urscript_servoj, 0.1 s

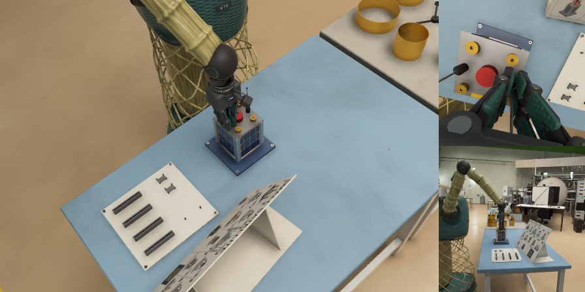R joints 154 21 14 120 -37 -44 22, 624 -232 1051, 0 0 -100, 18 -98 0, 7. Torso joints 634. Base. Camera 1339 -561 2056, -53 22 -82, 49 87 -8
servoj([2.6952, 0.3730, 0.2390, 2.0967, -0.6507, -0.7721, 0.3862])
rq_move(239)
set_torso([0.634])
set_base([0.000, 0.000, 0.0000])

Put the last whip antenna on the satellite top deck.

servoj([2.6948, 0.3740, 0.2382, 2.0963, -0.6510, -0.7720, 0.3852])
rq_move(213)
set_base([0.000, 0.000, 0.0003])
